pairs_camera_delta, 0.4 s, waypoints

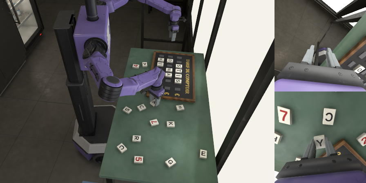R 102 60 1390, 0 69 72, -69 -52 50, 32. L 269 -416 1817, 0 69 72, 24 70 -67, 41. Base. Camera 1896, 1 -70 -72

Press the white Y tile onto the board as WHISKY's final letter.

R: position x=+8 y=-50 z=+15 rotation rx=+0.1 ry=-21.1 rz=-21.7 grip=-10 | L: position x=+0 y=+0 z=+1 rotation rx=-0.1 ry=-0.2 rz=+0.3 | base forward=+0 left=+0 turn_left=-0.1
